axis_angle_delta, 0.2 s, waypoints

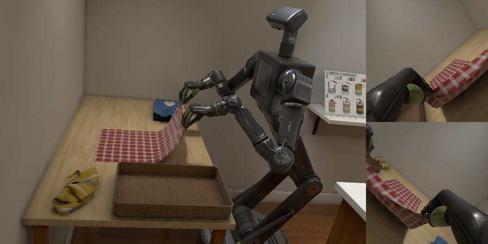R 442 -132 195, 45 9 -89, 87 18 46, 0, tips 15 38 126, 22 50 126, 2 49 126, -12 47 122, -27 49 110. L 457 143 185, 46 -9 -89, -87 18 -46, 0, tips 14 -39 126, 21 -51 126, 3 -52 127, -13 -47 122, -27 -49 110. Base. Camera 694 1429 722, -16 -91 -38, -98 11 13

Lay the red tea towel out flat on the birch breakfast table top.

right position: -1.6 -0.2 -2.2; rotation: -0.30 0.92 0.26 1.9; thumb: 0.4 3.8 -1.8; index: -0.3 -1.8 -0.8; middle: 0.3 -1.0 -0.5; ring: 0.0 0.1 0.0; little: 0.0 0.0 0.0
left position: -1.5 0.0 -1.9; rotation: 0.25 0.97 0.00 1.6; thumb: 0.5 -3.7 -1.8; index: -0.1 1.9 -0.9; middle: 0.2 1.1 -0.6; ring: 0.0 0.0 0.0
